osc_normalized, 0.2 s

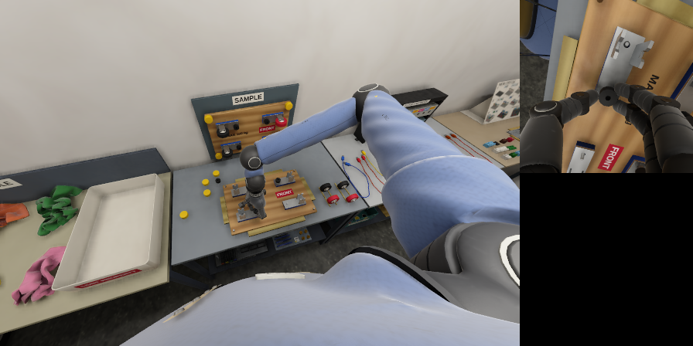R 507 -86 64, 1 0 -100, 94 33 1, 23, tips 0 -24 176, 15 22 178, -15 22 178. Camera 130 -21 865, 60 -13 -79, -22 -98 0

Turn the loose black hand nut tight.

[0.000, -0.004, 0.007, -0.014, 0.001, 0.441, 0.66, 0.000, 0.000, 0.000, 0.000, 0.000, 0.000, 0.000, 0.010, 0.000]
